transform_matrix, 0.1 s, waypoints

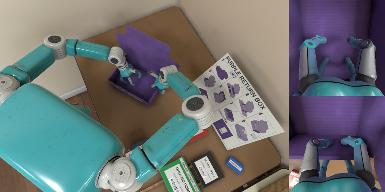R 502 -156 42, -1 16 -99, 73 -67 -11, 28, tips 0 -23 122, 23 0 122, 0 18 120, -18 0 120. L 464 5 28, 1 -41 -91, -70 -66 28, 71, tips 0 42 123, 41 0 123, 0 -42 123, -42 0 123. Base. Camera 122 -297 1018, 28 18 -94, 53 -85 -1
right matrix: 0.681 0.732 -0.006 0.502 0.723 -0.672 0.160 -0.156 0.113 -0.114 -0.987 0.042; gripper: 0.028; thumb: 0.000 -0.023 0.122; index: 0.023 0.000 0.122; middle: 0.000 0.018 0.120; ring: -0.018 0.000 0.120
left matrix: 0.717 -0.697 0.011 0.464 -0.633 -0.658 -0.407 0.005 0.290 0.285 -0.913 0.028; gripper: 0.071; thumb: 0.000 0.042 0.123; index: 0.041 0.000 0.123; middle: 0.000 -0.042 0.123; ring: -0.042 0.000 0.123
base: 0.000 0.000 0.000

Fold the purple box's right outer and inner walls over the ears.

right matrix: 0.683 0.731 -0.014 0.502 0.696 -0.645 0.315 -0.161 0.221 -0.224 -0.949 0.044; gripper: 0.000; thumb: 0.000 -0.003 0.111; index: -0.006 -0.001 0.105; middle: 0.000 -0.005 0.106; ring: 0.005 0.000 0.106
left matrix: 0.717 -0.697 0.003 0.462 -0.635 -0.656 -0.408 0.007 0.287 0.291 -0.913 0.013; gripper: 0.087; index: 0.042 0.000 0.123; middle: 0.000 -0.058 0.124; ring: -0.058 0.000 0.124
base: -0.001 0.000 -0.001
